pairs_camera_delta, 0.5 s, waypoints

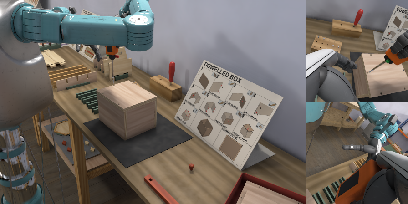R -177 -240 1267, -11 88 46, -85 -32 42, 34, tips 2 22 122, 21 69 124, 7 72 127. L -282 -212 1328, 27 85 -46, -65 -19 -74, 96, tips 16 13 123, 21 -104 125, 4 -106 126. Base. Camera 739, 1 -88 -48

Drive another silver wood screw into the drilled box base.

R: position x=+0 y=-1 z=-1 grip=-15 thumb thumb_x=+10 thumb_y=+35 thumb_z=-11 index index_x=-1 index_y=-17 index_z=-5 middle middle_x=-1 middle_y=-20 middle_z=-7 | L: position x=+0 y=+0 z=+0 grip=-1 thumb thumb_x=+0 thumb_y=+0 thumb_z=+0 index index_x=+0 index_y=-2 index_z=+0 middle middle_x=+0 middle_y=+0 middle_z=+0 | base forward=+0 left=+0 turn_left=+0.0
